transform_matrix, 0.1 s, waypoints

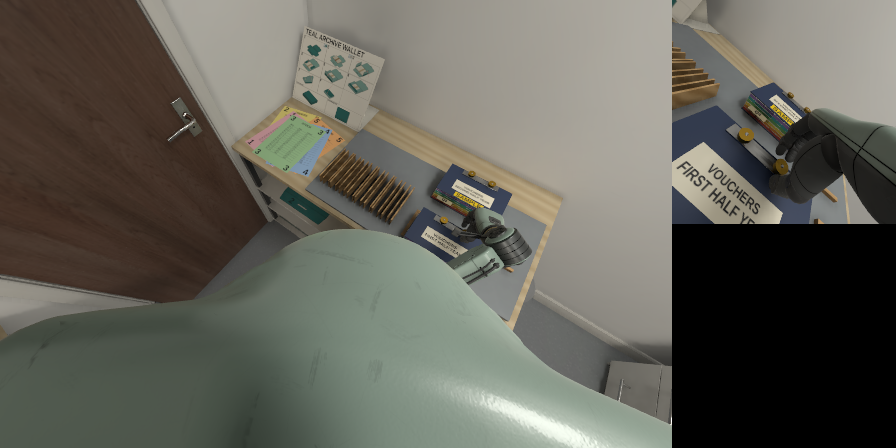R 478 -366 904, 7 -2 -100, 95 -31 7, 32, tips 20 30 149, 31 82 150, 8 82 150, -13 48 79. Base. Camera 90 11 1627, 42 8 -90, 18 -98 0
matrix: 0.311 0.948 0.066 0.478 0.950 -0.311 -0.022 -0.366 -0.001 0.070 -0.998 0.904; gripper: 0.032; thumb: 0.020 0.030 0.149; index: 0.031 0.082 0.150; middle: 0.008 0.082 0.150; ring: -0.013 0.048 0.079
base: 0.000 0.000 0.000

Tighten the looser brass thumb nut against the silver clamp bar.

matrix: 0.150 0.986 0.067 0.478 0.989 -0.150 -0.003 -0.367 0.007 0.066 -0.998 0.904; gripper: 0.033; thumb: 0.020 0.030 0.148; index: 0.031 0.081 0.149; middle: 0.009 0.082 0.150; ring: -0.013 0.049 0.079
